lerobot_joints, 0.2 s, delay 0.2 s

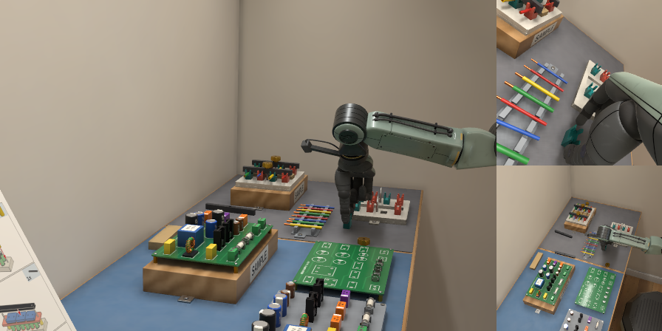R joints -11 9 92 -38 -107 94, 529 -35 886, 0 0 -100, -4 -100 0, 20, tips 19 29 149, 20 84 150, 8 52 89, -13 48 79. Torso joints 770. Base. Camera 300 1483 1320, 29 -93 -21, -95 -31 2
{"j1.pos": -11.5, "j2.pos": 9.2, "j3.pos": 91.7, "j4.pos": -37.5, "j5.pos": -107.1, "j6.pos": 94.4, "grip.pos": 17, "thumb_x.pos": 18.8, "thumb_y.pos": 29.2, "thumb_z.pos": 148.5, "index_x.pos": 19.8, "index_y.pos": 83.7, "index_z.pos": 149.7, "middle_x.pos": 7.6, "middle_y.pos": 52.3, "middle_z.pos": 89.3, "ring_x.pos": -13.4, "ring_y.pos": 48.1, "ring_z.pos": 79.3, "t1.pos": 769.8, "forward.pos": 0.0, "left.pos": 0.0, "turn_left.pos": 0.0}

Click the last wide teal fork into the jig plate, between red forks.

{"j1.pos": -11.6, "j2.pos": 9.0, "j3.pos": 91.0, "j4.pos": -37.3, "j5.pos": -106.4, "j6.pos": 95.0, "grip.pos": 13, "thumb_x.pos": 19.8, "thumb_y.pos": 34.2, "thumb_z.pos": 148.5, "index_x.pos": 20.8, "index_y.pos": 79.7, "index_z.pos": 149.7, "middle_x.pos": 7.4, "middle_y.pos": 52.6, "middle_z.pos": 89.7, "ring_x.pos": -13.4, "ring_y.pos": 48.4, "ring_z.pos": 78.8, "t1.pos": 769.8, "forward.pos": 0.1, "left.pos": 0.0, "turn_left.pos": 0.0}
